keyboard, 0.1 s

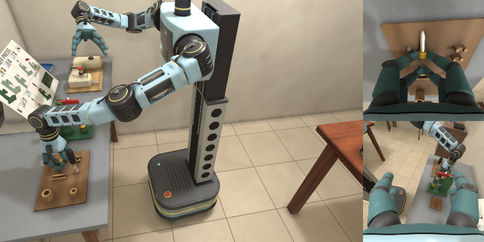R -377 472 982, 33 46 -83, -89 -15 -44, 112, tips 19 -66 131, 19 66 131, -19 66 131, -19 -66 131. L -445 769 596, 2 99 -12, 99 0 16, 10, tips 18 11 131, 19 -15 131, -19 -6 131, -19 5 131. Base. Camera 1574, 3 66 75, 100 -4 0

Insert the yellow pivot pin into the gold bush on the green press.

L> r9 w1 j1 x10
